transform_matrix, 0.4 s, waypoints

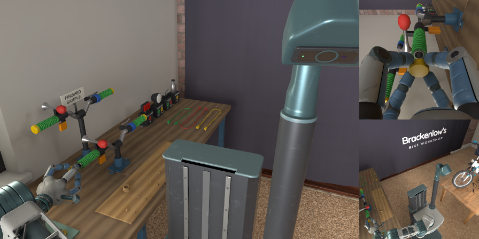R -275 -570 950, -98 -20 1, 14 -69 -71, 30, tips 0 -25 157, 25 0 157, 0 24 157, -25 0 157. Base. Camera 384 158 1570, -83 -36 -42, -39 92 -2
matrix: -0.145 0.138 -0.980 -0.275 0.691 -0.694 -0.200 -0.570 -0.708 -0.706 0.006 0.950; gripper: 0.030; thumb: 0.000 -0.025 0.157; index: 0.025 0.000 0.157; middle: 0.000 0.024 0.157; ring: -0.025 0.000 0.157
base: 0.000 0.000 0.000

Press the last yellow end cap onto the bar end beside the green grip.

matrix: -0.141 0.139 -0.980 -0.284 0.691 -0.696 -0.198 -0.569 -0.709 -0.705 0.002 0.950; gripper: 0.016; thumb: 0.000 -0.019 0.155; index: 0.014 0.000 0.153; middle: 0.000 0.013 0.152; ring: -0.014 0.000 0.153
base: 0.000 0.000 -0.001
